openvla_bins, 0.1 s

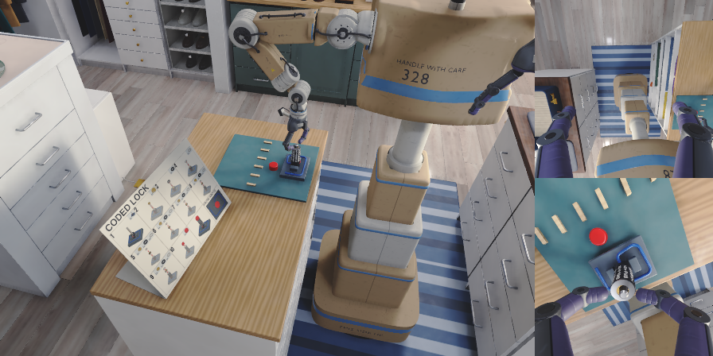R 109 -121 1448, 1 70 71, 69 -52 51, 32, tips 0 -27 130, 0 22 131. L 493 -130 760, 0 72 70, -97 -15 16, 126, tips 0 75 146, 0 -74 147. Base. Camera 1062, -1 -71 -70

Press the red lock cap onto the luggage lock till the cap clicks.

122 126 127 127 127 127 91 128 128 128 128 128 128 128 128 128 128 128 128 255 128 128 128 128 128 128 128 128 128
